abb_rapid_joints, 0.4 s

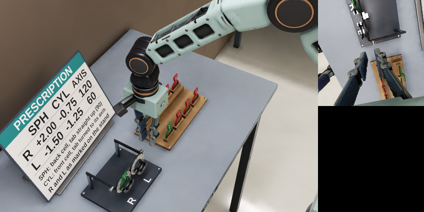R joints -15 36 -2 94 2 49 -77, 544 125 143, 0 1 -100, 100 -2 0, 20. Torso joints 441. Base. Camera 139 723 1044, 35 -58 -74, -86 -51 -2
MoveAbsJ [-14.9,36.3,-1.9,94.5,1.8,49.1,-76.7], vmax, fine, tool0;
g_MoveTo 20.0;
Set_torso [441.2];
Set_base [0.0,0.0,0.0];

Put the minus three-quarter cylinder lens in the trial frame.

MoveAbsJ [-4.7,36.1,-1.7,98.0,1.5,45.9,-86.7], vmax, fine, tool0;
